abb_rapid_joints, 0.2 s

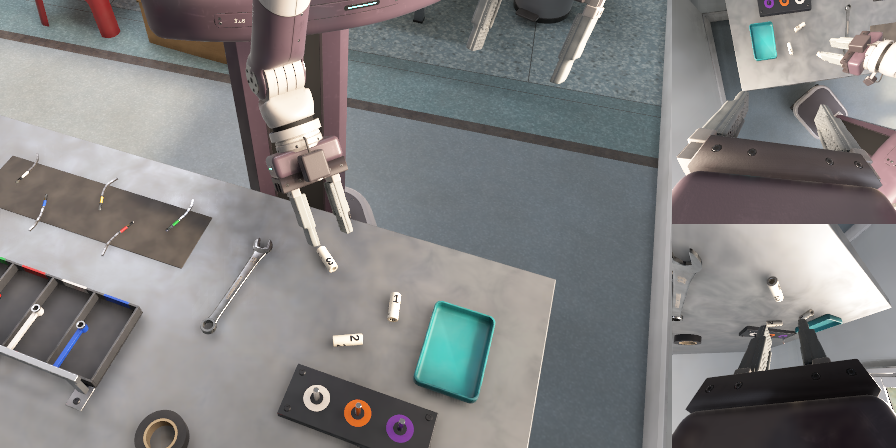R joints -39 24 73 94 22 -54 5, 370 -26 77, 68 16 -72, -23 97 0, 40. L joints 21 -4 15 137 50 31 64, 341 204 314, 31 -31 -90, -77 -63 -5, 94. Torso joints 794. Camera 822 -120 738, -57 13 -81, 22 97 0
T_ROB_R: MoveAbsJ [-38.6,23.7,72.6,94.1,21.8,-53.5,5.2], vmax, fine, tool0;
T_ROB_R: g_MoveTo 39.7;
T_ROB_L: MoveAbsJ [21.4,-4.0,14.9,136.6,49.8,31.4,64.2], vmax, fine, tool0;
T_ROB_L: g_MoveTo 94.0;
Set_torso [793.8];

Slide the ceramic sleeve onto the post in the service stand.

T_ROB_R: MoveAbsJ [-38.7,27.8,75.8,90.1,18.9,-59.2,6.2], vmax, fine, tool0;
T_ROB_L: MoveAbsJ [21.4,-4.0,14.9,136.6,50.0,31.3,64.0], vmax, fine, tool0;
